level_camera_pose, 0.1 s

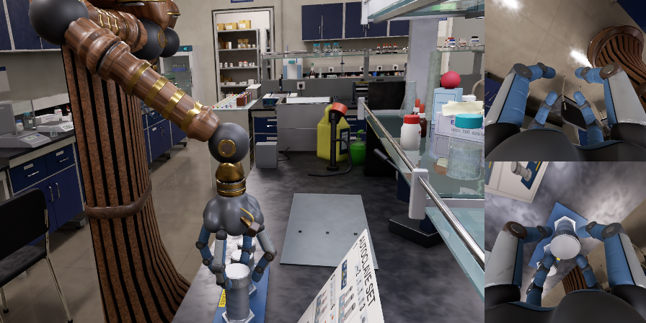R -35 464 772, 0 100 0, -92 0 39, 74, tips 0 -47 179, 46 -1 179, 0 47 179, -47 1 179. L -484 322 2149, 0 100 0, 92 0 -38, 60, tips 0 40 179, 39 0 178, 0 -39 178, -39 0 178. Base. Camera 606, -1 27 96, 100 4 0
R491616443500600500408500539074t500500500i500500500m500500500r500500500 L379581787500600500592500462060t500500500i500500500m500500500r500500500 B500500500

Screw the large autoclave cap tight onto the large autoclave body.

R491616443500600501406500533074t500501499 L379581787500600500592500462059
